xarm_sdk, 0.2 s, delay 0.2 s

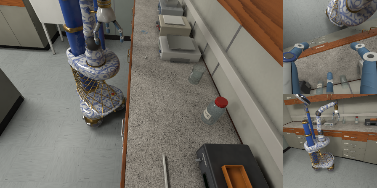R 381 -77 1000, 2 5 -100, 5 100 5, 121, tips 0 -69 147, 59 34 147, -59 34 147. Camera 987 -502 1402, -42 51 -75, 71 70 8
arm.set_servo_cartesian([380.7, -77.2, 1000.2, 177.0, 1.1, 177.1])
arm.set_gripper_position(725)
arm.move_thumb(0.0, -69.0, 146.8)
arm.move_index(59.3, 34.1, 146.9)
arm.move_middle(-59.3, 34.1, 146.9)

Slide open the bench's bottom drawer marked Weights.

arm.set_servo_cartesian([408.0, -112.9, 911.4, 171.4, 3.3, 170.9])
arm.set_gripper_position(553)
arm.move_thumb(0.0, -58.5, 146.8)
arm.move_index(43.7, 25.1, 146.9)
arm.move_middle(-43.7, 25.1, 146.9)
